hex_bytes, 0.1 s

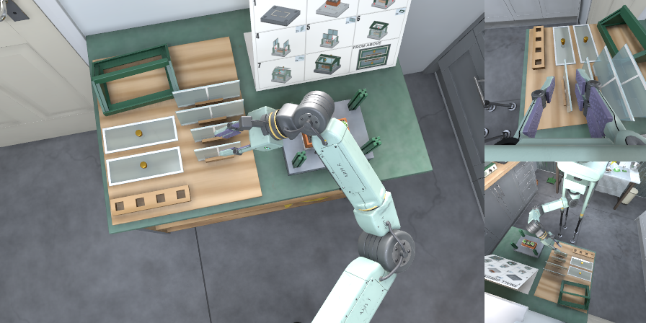R -32 880 243, -73 68 -6, -8 0 100, 35. Base. Camera 1035, 1 98 22, 100 -1 0

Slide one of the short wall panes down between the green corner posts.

81180D82C8507FC7B9B53800800800
